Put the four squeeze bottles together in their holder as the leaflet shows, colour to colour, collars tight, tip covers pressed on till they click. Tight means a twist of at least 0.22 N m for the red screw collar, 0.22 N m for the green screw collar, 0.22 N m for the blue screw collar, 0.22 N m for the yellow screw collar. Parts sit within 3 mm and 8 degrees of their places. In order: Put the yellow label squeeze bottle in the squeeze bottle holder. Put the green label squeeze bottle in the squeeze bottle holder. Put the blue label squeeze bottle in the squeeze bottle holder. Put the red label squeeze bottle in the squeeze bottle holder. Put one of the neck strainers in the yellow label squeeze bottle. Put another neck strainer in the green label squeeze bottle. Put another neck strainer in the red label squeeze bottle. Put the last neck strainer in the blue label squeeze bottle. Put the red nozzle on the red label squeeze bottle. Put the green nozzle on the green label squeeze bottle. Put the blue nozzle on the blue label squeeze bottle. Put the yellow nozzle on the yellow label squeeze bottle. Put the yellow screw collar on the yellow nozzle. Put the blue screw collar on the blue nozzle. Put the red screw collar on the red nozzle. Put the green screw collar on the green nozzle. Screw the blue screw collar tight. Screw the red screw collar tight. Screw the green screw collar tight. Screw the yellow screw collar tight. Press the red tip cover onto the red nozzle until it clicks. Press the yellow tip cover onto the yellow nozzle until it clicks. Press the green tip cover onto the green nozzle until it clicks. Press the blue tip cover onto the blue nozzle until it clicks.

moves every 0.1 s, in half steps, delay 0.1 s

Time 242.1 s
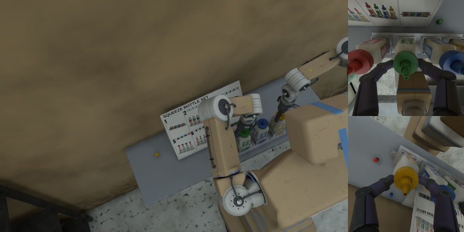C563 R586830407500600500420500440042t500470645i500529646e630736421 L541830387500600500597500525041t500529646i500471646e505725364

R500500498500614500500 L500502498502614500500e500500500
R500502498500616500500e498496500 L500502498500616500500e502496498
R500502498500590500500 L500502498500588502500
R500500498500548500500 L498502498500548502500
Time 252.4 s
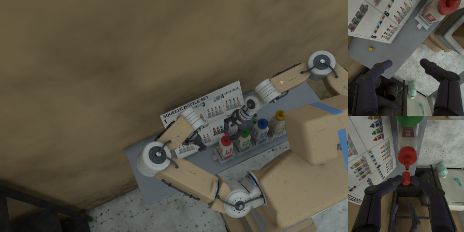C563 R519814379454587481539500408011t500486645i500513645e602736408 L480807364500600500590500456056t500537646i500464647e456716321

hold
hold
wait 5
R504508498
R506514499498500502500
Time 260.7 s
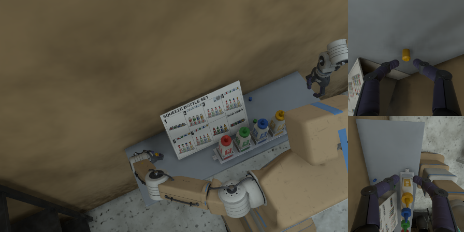C563 R619807424500600500539500408026t500479646i500521647e668719414 L428869379519587546407501537027t500522646i500479646e450772315

L500518498
L500508500
hold
hold
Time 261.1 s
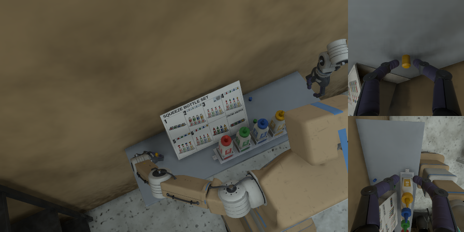C563 R619807424500600500539500408026t500479646i500521647e668719414 L428872379519587546407500537027t500522646i500479646e452776318

hold
Lt500495500i500505500
hold
hold
Lt500495500i500505500
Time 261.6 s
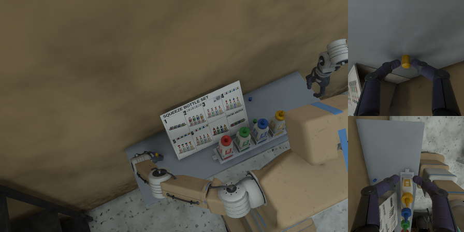C563 R619807424500600500539500408026t500479646i500521647e668719414 L428872379519587546407500537018t500518646i500483646e452776317

Li500505500
Lt500496500i500505500
Lt500496499i500506498
Lt500488495i500518492
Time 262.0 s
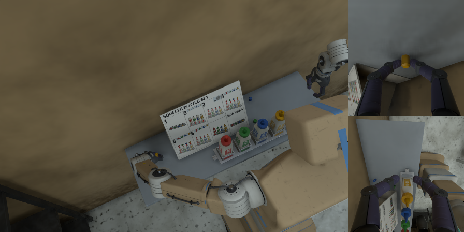C563 R619807424500600500539500408026t500479646i500521647e668719414 L428872379519587546407500537014t500515646i500485647e452776317

Lt500480490i500529484
L502502498t500479488i500531482
Lt500478489i500531483
hold
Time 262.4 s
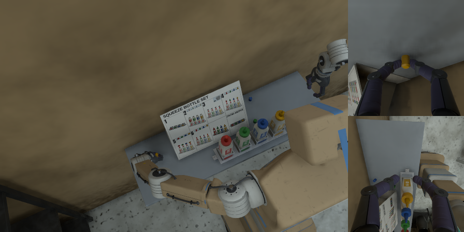C563 R619807424500600500539500408026t500479646i500521647e668719414 L428872379519587546407500537010t500513645i500487646e452776317

Lt500479490
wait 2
L502480498
L508458497500502500500
R502502498 L525436490500506500500
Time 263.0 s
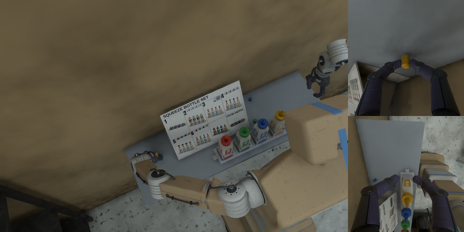C563 R619807424500600500539500408026t500479646i500521647e668719414 L429868379519587546407500537010t500513645i500487646e450772314

L547424486500510500500
L568420484500512500500
L580426485500512500500
L589432490500512498500e490454455
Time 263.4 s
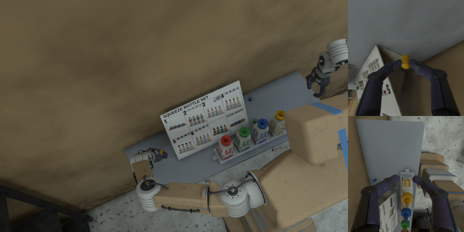C563 R619807424500600500539500408026t500479646i500521647e668719414 L441852376521587545410499543010t500513645i500487646e444760301

L597436495500514498500
L598442505500516498500
L599446513498516498500
L599450521498516498500
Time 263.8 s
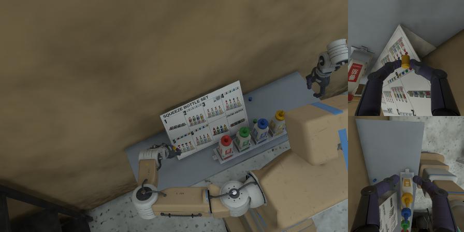C563 R619807424500600500539500408026t500479646i500521647e668719414 L458841376525587543414499551010t500513645i500487646e443755297

L600454527500516498500
L601456533500518498500
L599460533498518498500
L601460535500518498500e510480569
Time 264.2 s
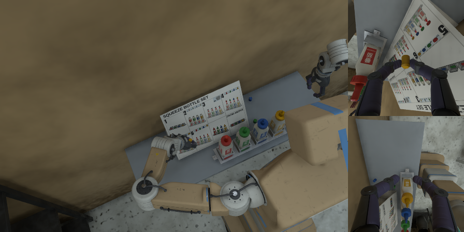C563 R619807424500600500539500408026t500479646i500521647e668719414 L479831382530587540420500561010t500513645i500487646e444752303

L603462533500518500500
L602464531500518500500
L604464531500518498500
L602468529500516498500
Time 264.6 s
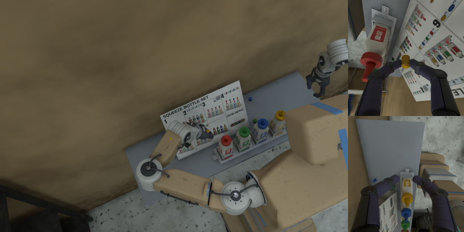C563 R619807424500600500539500408026t500479646i500521647e668719414 L500823389535587536429500570010t500513645i500487646e447749318

L604472527500516500500
L606474525500516500500
L608476524500518500500e553480581
L608480524500516498500e563478578
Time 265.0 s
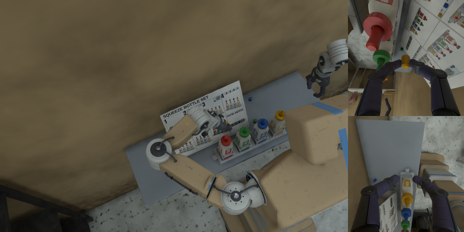C563 R619807424500600500539500408026t500479646i500521647e668719414 L522817395539587531437500578010t500513645i500487646e455746335

L609484522500516498500e566484572
L609484520502516498500
L609486516502514500500
L611486516502514500500
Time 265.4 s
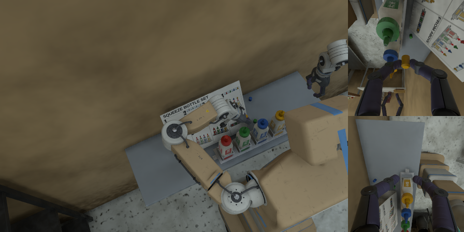C563 R619807424500600500539500408026t500479646i500521647e668720413 L545813400543587526447500585010t500513645i500487646e469743351

L611490516500514500500
L611492516500512500500
L607494516502510498500
L599498515502510498500
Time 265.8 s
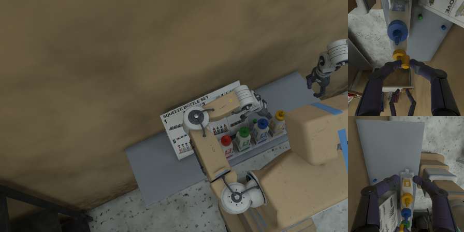C563 R619807424500600500539500408026t500479646i500521647e668719413 L568811404544587522455500590010t500513645i500487646e488741362

L583502511502508500500
L564510508502506500500
L538516505
L516514501
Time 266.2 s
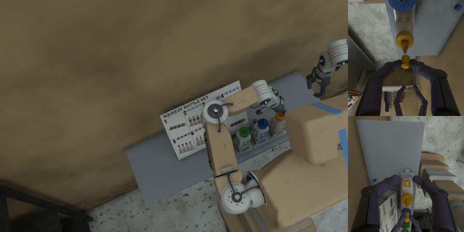C563 R619807424500600500539500408026t500479646i500521647e668719413 L584812406546587520460500592010t500513645i500487646e504742367

L504506498
hold
hold
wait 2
L496502496
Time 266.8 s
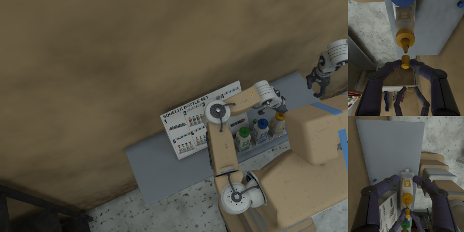C563 R619807424500600500539500408026t500479646i500521647e668719413 L586813407546587520460500592010t500513645i500487646e506743368

hold
hold
hold
L498510496500500498500
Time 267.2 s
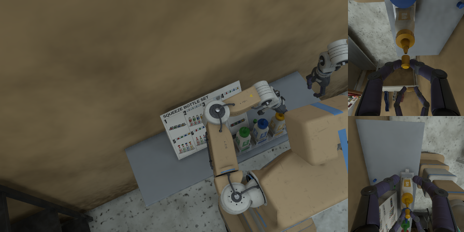C563 R619807424500600500539500408026t500479646i500521647e668719413 L585813407546586520460500592010t500513645i500487646e506743368

L498520496
L498528498500500498500
L500530498
L500526498
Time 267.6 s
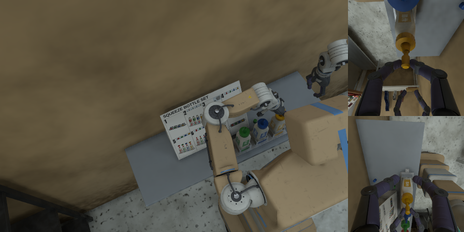C563 R619807424500600500539500408026t500479646i500521647e668719413 L585817407547586520460500592010t500513645i500487646e505746368

L498518498
L498516496
L498514496
L498512496
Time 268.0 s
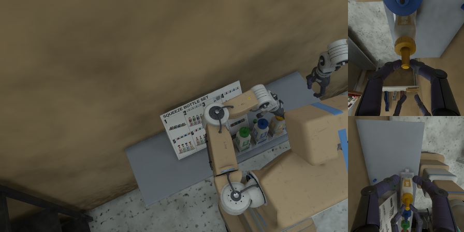C563 R619807424500600500539500408026t500479646i500521647e668719413 L585820407547586520460500592010t500513645i500487646e505748368

hold
hold
L498502496
L498494496
L500494496
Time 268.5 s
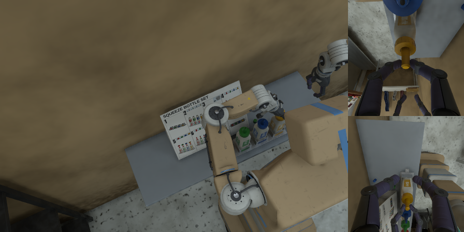C563 R619807424500600500539500408026t500479646i500521647e668720413 L585820407547586520460500592010t500513645i500487646e505749368

hold
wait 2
L498504498
L498508498t500484493i500524489
Lt500494498i500509497
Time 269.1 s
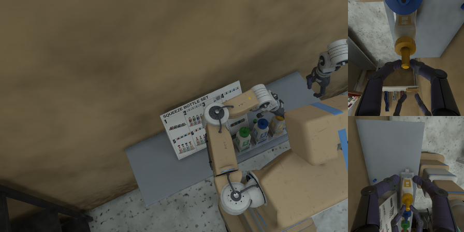C563 R619807424500600500539500408026t500479646i500521647e668719413 L585820406547586520460500592010t500513645i500487646e505748368

Lt500501500i500499500
Lt500503500i500497500
Lt500505500i500495500
Lt500506500i500494500
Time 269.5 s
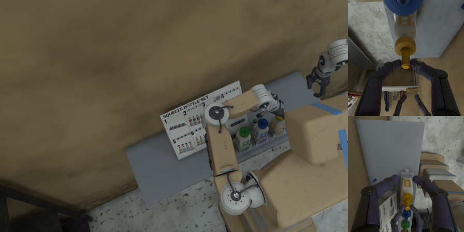C563 R619807424500600500539500408026t500479646i500521647e668719413 L585820407547586520460500592014t500516646i500485646e505748368

hold
hold
hold
hold
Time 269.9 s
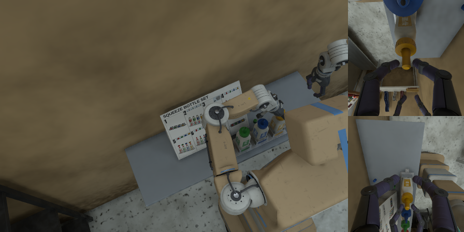C563 R619807424500600500539500408026t500479646i500521647e668719413 L585820406547586520460500592026t500522646i500479646e505749368

R478516500498496502500 L500484498
R456534502496492504500 L496468496
R431552504493488505500 L485464493498500502500
R415562505493482507500 L467466485498502504500
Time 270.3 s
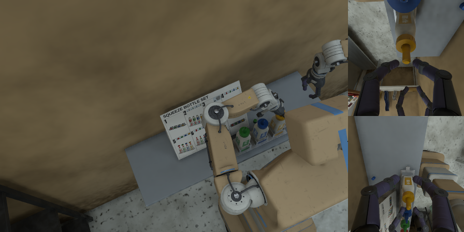C563 R613811424498600498543498410026t500479646i500521647e664721415 L585816406547586520460500592026t500522646i500479646e505747368

R407568506491478509500 L440476475497500506500
R405570506489476513500 L415484464495500510500
R405572506489476515500 L401492459495500512500
R407572506491476515500 L397494457493502513500e428470470
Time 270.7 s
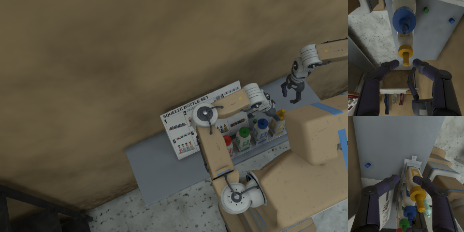C563 R594825426493599489556495418026t500479646i500521647e648730421 L571811401542589518460500592026t500522646i500479646e496742365

R407572506493474515500 L394496454493502515500
R407574508492474517500 L392494454492500517500
R413572504492478517500 L394494454492500517500
R424570495495480516500 L395496457490500517500
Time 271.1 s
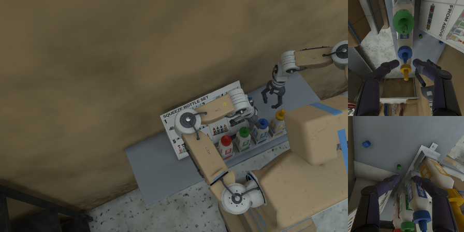C563 R574840427486597479571495430026t500479646i500521647e631743422 L549810392533593515460500592026t500522646i500479646e481736358

R442568479497484514500 L393498456490500519500
R463568467497486512500 L393498456490500519500
R483556470497490508500 L395496457492502519500e456464450
R492544481499494506500 L396498455492502517500e463458446
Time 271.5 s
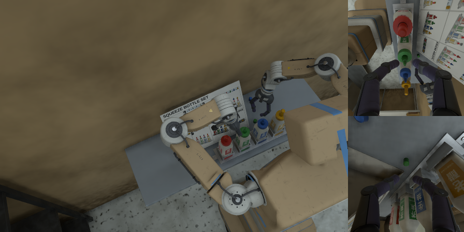C563 R563854422481594473579499439026t500479646i500521647e619756419 L526809383521597509460500592026t500522646i500479646e469732349

R499524492 L395498457492500517500e467464447
R500510496 L393496456490500517500e467466443
L395496457493500515500e471470441
L397496457493500515500e475468442
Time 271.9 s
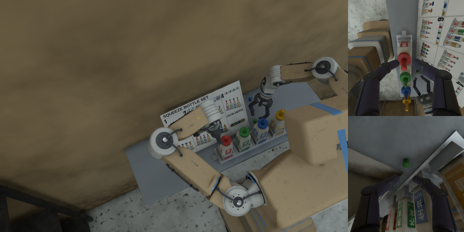C563 R563858421480594473580500440026t500479646i500521647e618760418 L504808374510599504461500592026t500522646i500479646e461725337

L405498459495500514500e479476446
L417498465495500512500
L434498472
L456498480497500506500
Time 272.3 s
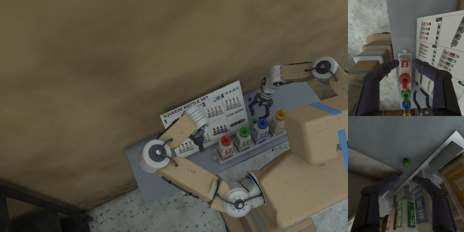C563 R563858421479594473580500440026t500479646i500521647e618760418 L485807366502600501461500592026t500522646i500479646e456721325

L477500490
hold
L502502498
hold
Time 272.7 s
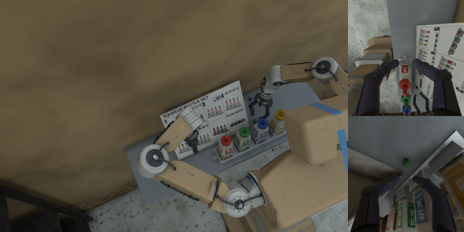C563 R563858421479594473580500440026t500479646i500521647e618760418 L480807365501600500461500592026t500522646i500479646e454721321

R502504498
R500514498
R500526498
R500538498
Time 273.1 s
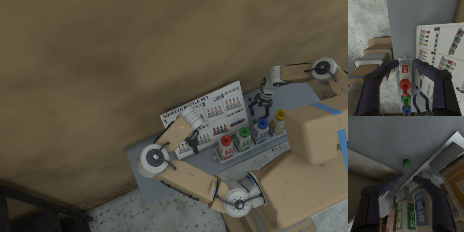C563 R563860421480594473580500440026t500479646i500521647e618761417 L480807364500600500461500592026t500522646i500479646e454721321

R500544500
R502546500
R502540498
R502532498
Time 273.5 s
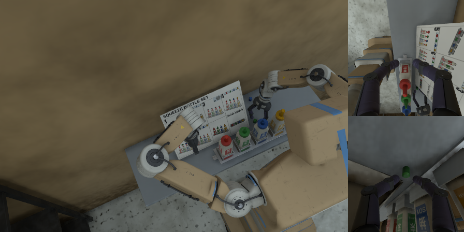C563 R563869421480594472580500440026t500479646i500521647e615767414 L480807364500600500461500592026t500522646i500479646e454721321

R500520500
hold
hold
hold
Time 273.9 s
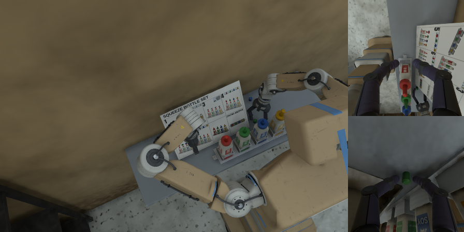C563 R562872421480594473580500440026t500479646i500521647e613771412 L480807365500600500461500592026t500522646i500479646e454721321

Rt500506500i500494500
hold
Rt500506500i500494500
Rt500506500i500494500
Rt500504499i500494498
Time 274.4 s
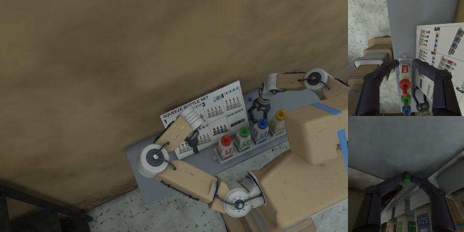C563 R562872421479594473580500440016t500484646i500517647e613771412 L480807365500600500461500592026t500522646i500479646e454721321

R502502498t500512494i500481491
Rt500519490i500470484
Rt500522488i500468482
hold
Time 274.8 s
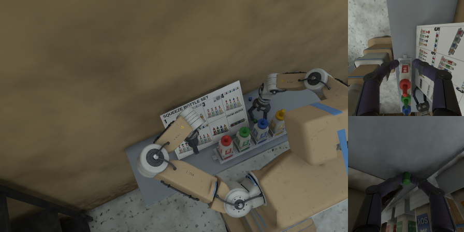C563 R562872421479594473580500440011t500486646i500514646e613771412 L480807365500600500461500592026t500522646i500479646e454721321

hold
R502480498
R500458500
R496432504
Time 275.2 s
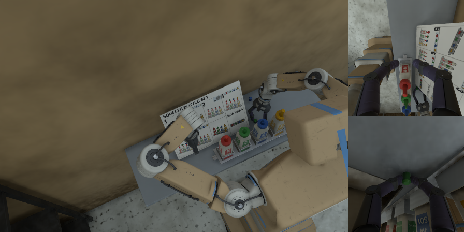C563 R562871421480594473580500440010t500487645i500514646e614770413 L480807365500600500461500592026t500522646i500479646e454721321

R492416503
R486404495
R479400482
R473400469
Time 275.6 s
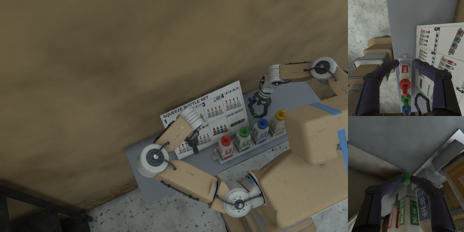C563 R560854421479594473580501440010t500487645i500514646e617758418 L480807365500600500461500592026t500522646i500479646e454721321

R467406459
R462414450
R459418446
R461424438
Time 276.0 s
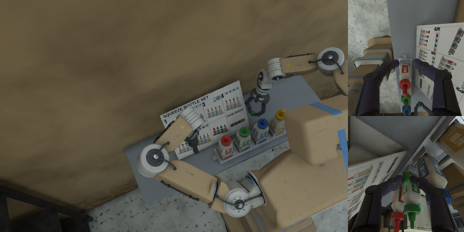C563 R553834414479594474580501440010t500487645i500514646e617745418 L480807365500600500461500592026t500522646i500479646e454721321

R464426431
R470434427
R474442425
R478456434
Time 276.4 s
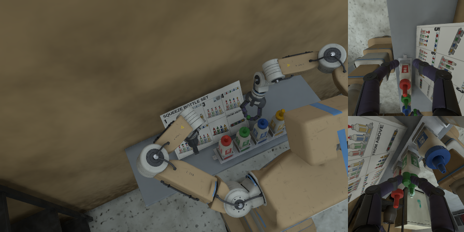C563 R546818400479594474580500440010t500487645i500514646e613736415 L480807364500600500461500592026t500522646i500479646e454721321

R483472444
R487492463
R494510479
R499512490
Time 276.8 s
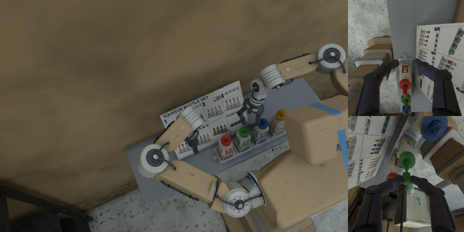C563 R541812389480594473580500440010t500487645i500514646e609733412 L480807364500600500461500592026t500522646i500479646e454721321

hold
hold
hold
R502510500498500502500
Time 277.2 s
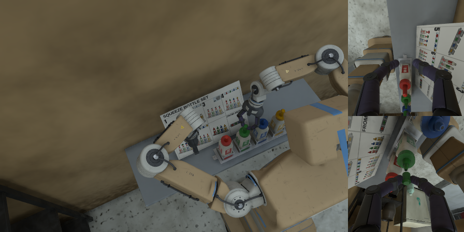C563 R541813388480594473580500440010t500487645i500514646e609734412 L480807364500600500461500592026t500522646i500479646e454721321

R502518502
R502526502
R502530500
R502528498
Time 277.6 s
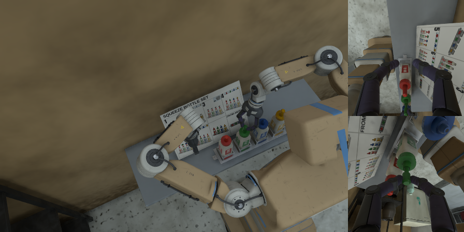C563 R541817388479594472580500440010t500487645i500514646e609736413 L480807365500600500461500592026t500522646i500479646e454721321

R502520498
R502516498
R502514500
hold
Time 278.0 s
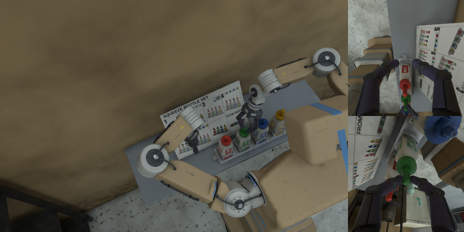C563 R541821388479594472580500440010t500487645i500514646e608739413 L480807364500600500461500592026t500522646i500479646e454721321

hold
R502508498
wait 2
R504500498
R504492498
R502492498
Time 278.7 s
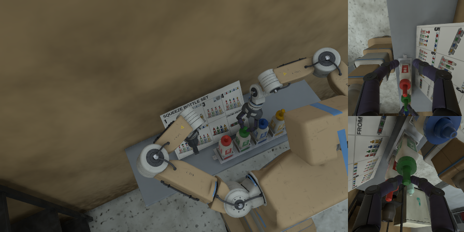C563 R541820388479594472580500440010t500487645i500514646e608739413 L480807365500600500461500592026t500522646i500479646e454721321

hold
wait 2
R502504498
R502508498t500516493i500476488
Rt500505498i500491497
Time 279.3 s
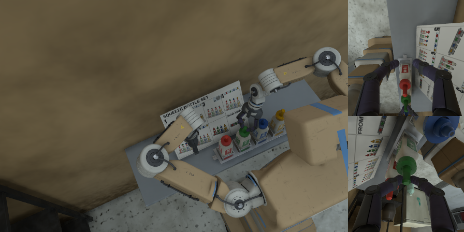C563 R541820388479594472580500440010t500487645i500514646e608738413 L480807364500600500461500592026t500522646i500479646e454721321

Rt500499500i500501500
Rt500497500i500503500
Rt500496500i500505500
Rt500494500i500505500
